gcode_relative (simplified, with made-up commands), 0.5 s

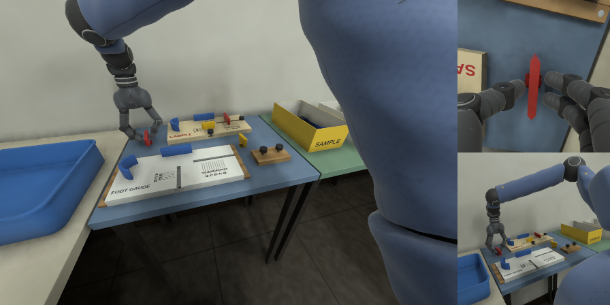R 694 251 42, -1 1 -100, -28 96 1, 23, tips 0 -22 175, 15 23 177, -15 23 177. Base. Camera 142 -11 335, 80 -9 -59, -11 -99 0

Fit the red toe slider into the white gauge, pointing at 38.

G91 G1 X-0.5 Y-0.3 Z-2.9 A0.0 B0.0 C0.0 S0.0
M100 (thumb) 0.0 8.9 -2.6
M100 (index) 0.0 -6.6 -1.3
M100 (middle) 0.0 -6.6 -1.3
